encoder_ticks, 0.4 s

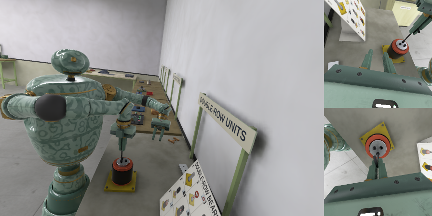R joints 111 6 -101 94 133 -96 5, 411 35 214, 1 0 -100, 94 33 1, 5. L joints 59 69 -54 107 132 -61 -31, 490 229 224, 29 -77 -57, -94 -35 -1, 30. Torso joints 369. Base. Camera 912 -508 667, -47 83 -29, 84 52 13
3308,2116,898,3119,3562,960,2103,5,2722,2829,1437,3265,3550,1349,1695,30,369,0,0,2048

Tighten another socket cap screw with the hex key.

3407,2089,785,3117,3617,1095,2609,0,2722,2829,1437,3265,3550,1349,1695,30,369,0,0,2048
